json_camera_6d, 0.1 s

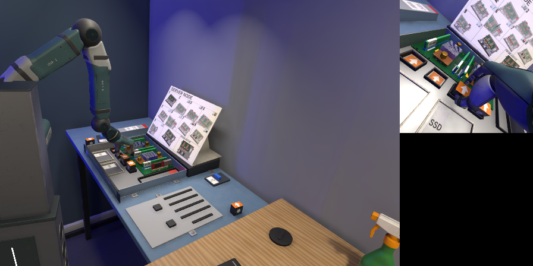R -356 117 1298, -12 88 45, 80 -18 57, 22, tips 15 21 124, 15 72 126, 7 43 71. Base. Camera 1548, 9 -91 -40
{"arm": {"position": [-0.356, 0.117, 1.298], "rotation": [-0.585, -0.429, 0.688, 0.802, -0.182, 0.568], "gripper": 0.022, "thumb": [0.015, 0.021, 0.124], "index": [0.015, 0.072, 0.126], "middle": [0.007, 0.043, 0.071]}, "base": [0.000, 0.000, 0.000]}

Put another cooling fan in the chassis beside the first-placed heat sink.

{"arm": {"position": [-0.356, 0.116, 1.297], "rotation": [-0.584, -0.428, 0.690, 0.803, -0.182, 0.568], "gripper": 0.022, "thumb": [0.015, 0.021, 0.124], "index": [0.015, 0.072, 0.126], "middle": [0.007, 0.044, 0.074]}, "base": [0.000, 0.000, 0.000]}
